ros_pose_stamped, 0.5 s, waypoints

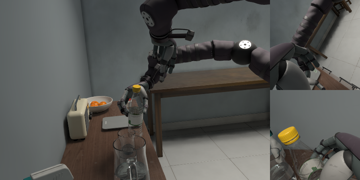R 668 57 1026, -46 61 -64, 73 67 11, 49, tips 16 9 140, 21 72 141, 4 74 141, -13 72 136, -28 68 120. L 532 50 1186, 23 -11 -97, -26 95 -17, 61, tips 15 -4 140, 24 -80 141, 6 -80 140, -9 -32 70, -23 -31 63. Camera 115 723 1358, 61 -74 -27, -78 -62 -6
right_pose: {position: {x: 0.6682, y: 0.0570, z: 1.0264}, orientation: {x: -0.343, y: -0.838, z: -0.215, w: 0.365}}
right_gripper: {position: 0.0489}
right_thumb: {thumb_x: 0.0164, thumb_y: 0.0092, thumb_z: 0.1399}
right_index: {index_x: 0.0212, index_y: 0.0723, index_z: 0.1408}
right_middle: {middle_x: 0.0041, middle_y: 0.0738, middle_z: 0.1408}
right_ring: {ring_x: -0.0130, ring_y: 0.0716, ring_z: 0.1360}
right_little: {little_x: -0.0276, little_y: 0.0682, little_z: 0.1204}
left_pose: {position: {x: 0.5318, y: 0.0497, z: 1.1865}, orientation: {x: -0.139, y: 0.982, z: -0.070, w: 0.106}}
left_gripper: {position: 0.0606}
left_thumb: {thumb_x: 0.0153, thumb_y: -0.0042, thumb_z: 0.1397}
left_index: {index_x: 0.0239, index_y: -0.0798, index_z: 0.1405}
left_middle: {middle_x: 0.0065, middle_y: -0.0797, middle_z: 0.1402}
left_ring: {ring_x: -0.0089, ring_y: -0.0320, ring_z: 0.0697}
left_little: {little_x: -0.0225, little_y: -0.0314, little_z: 0.0629}

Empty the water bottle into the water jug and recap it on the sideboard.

right_pose: {position: {x: 0.7465, y: 0.1577, z: 0.9999}, orientation: {x: -0.445, y: -0.755, z: -0.267, w: 0.401}}
right_gripper: {position: 0.0343}
right_thumb: {thumb_x: 0.0184, thumb_y: 0.0422, thumb_z: 0.1329}
right_index: {index_x: 0.0197, index_y: 0.0529, index_z: 0.1357}
right_middle: {middle_x: 0.0040, middle_y: 0.0632, middle_z: 0.1375}
right_ring: {ring_x: -0.0120, ring_y: 0.0666, ring_z: 0.1350}
right_little: {little_x: -0.0277, little_y: 0.0690, little_z: 0.1204}
left_pose: {position: {x: 0.5304, y: 0.0509, z: 1.1867}, orientation: {x: -0.139, y: 0.982, z: -0.070, w: 0.105}}
left_gripper: {position: 0.0608}
left_thumb: {thumb_x: 0.0152, thumb_y: -0.0045, thumb_z: 0.1390}
left_index: {index_x: 0.0242, index_y: -0.0807, index_z: 0.1404}
left_middle: {middle_x: 0.0065, middle_y: -0.0796, middle_z: 0.1402}
left_ring: {ring_x: -0.0089, ring_y: -0.0320, ring_z: 0.0698}
left_little: {little_x: -0.0225, little_y: -0.0313, little_z: 0.0630}
